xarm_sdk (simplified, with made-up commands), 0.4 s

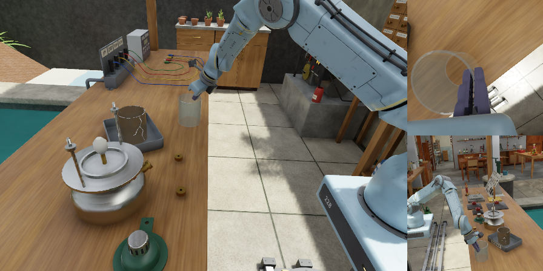R 533 -494 92, 43 -26 -86, -51 -86 1, 3. Base. Camera 504 343 460, -1 -84 -55, -100 -2 5
arm.set_servo_cartesian([533.2, -493.9, 92.2, 179.5, -30.3, -30.6])
arm.set_gripper_position(41)
base.move(0.0, 0.0, 0.0)

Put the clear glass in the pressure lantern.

arm.set_servo_cartesian([542.4, -479.1, 139.0, 179.3, -29.7, -26.6])
arm.set_gripper_position(0)
base.move(0.0, -0.1, 0.0)
